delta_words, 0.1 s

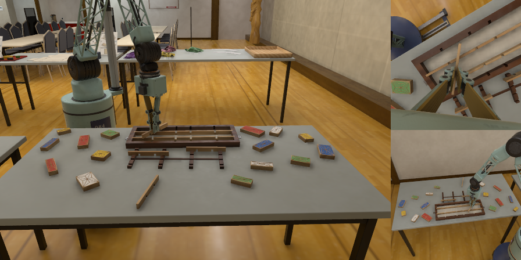R -193 521 1204, 2 100 -1, 82 -2 -58, 7. Base. Camera 585, 0 41 91, 100 0 0

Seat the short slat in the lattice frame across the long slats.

R left 3 tipnear 1 ccw 15 tipright 1 close 7 B500500500
